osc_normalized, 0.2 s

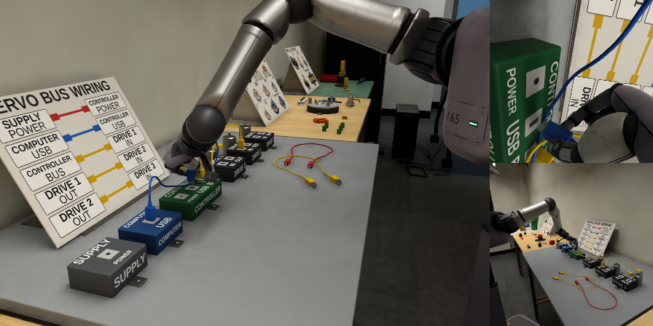R 519 -344 900, -37 -65 -67, 92 -37 -14, 5, tips 14 27 104, 13 52 105, 6 38 53, -8 36 47. Base. Camera 560 538 1209, -18 -93 -31, -98 19 0

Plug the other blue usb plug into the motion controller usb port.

[0.000, -0.004, -0.033, 0.013, 0.001, 0.004, 1.00, 0.000, 0.000, 0.000, 0.000, 0.000, 0.000, 0.000, 0.000, 0.000, 0.000, 0.000, 0.000, 0.000, 0.000, 0.000]
